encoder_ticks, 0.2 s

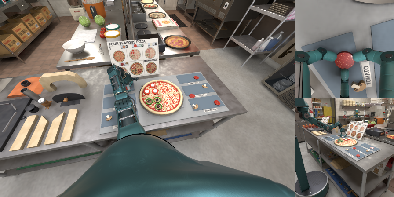R joints -11 52 51 -33 -80 -124, 673 54 13, 0 0 -100, -69 72 0, 37, tips 0 -28 136, 24 14 136, -22 13 136. Torso joints 626. Base. Head -10 55. Camera 101 -13 650, 56 -10 -82, -18 -98 0
1923,2640,2629,1670,1133,640,37,0,-28,136,24,14,136,-22,13,136,626,0,0,2048,1929,2673

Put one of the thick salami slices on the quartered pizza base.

1923,2642,2638,1671,1122,633,22,0,-24,135,18,10,134,-17,10,134,626,0,0,2048,1930,2673
